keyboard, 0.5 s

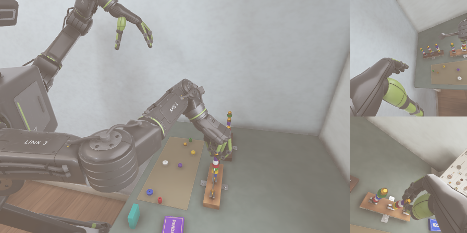R 116 405 510, -1 100 0, 91 1 -42, 5, tips 11 37 123, 24 55 124, 5 58 125, -11 43 56, -22 42 51. L -153 106 760, 0 100 0, -97 0 -24, 96, tips 15 12 123, 21 -106 124, 4 -106 125, -13 -107 122, -28 -104 102. Base. Camera 544, -2 47 88, 100 4 0

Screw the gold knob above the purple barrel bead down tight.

R> a1 e4 x5 thumb -1 0 0
